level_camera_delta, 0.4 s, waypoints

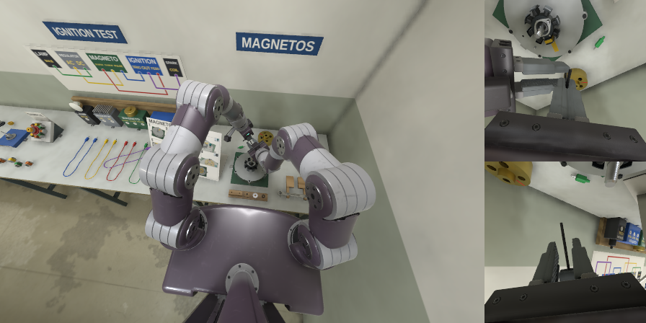R 50 704 518, -33 43 84, -80 34 -49, 24. L 32 664 522, 29 94 18, -53 0 85, 3. Base. Camera 1688, 0 87 50, 100 0 0

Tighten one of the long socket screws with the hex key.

R509489477 L500500500500500500497 B500500500
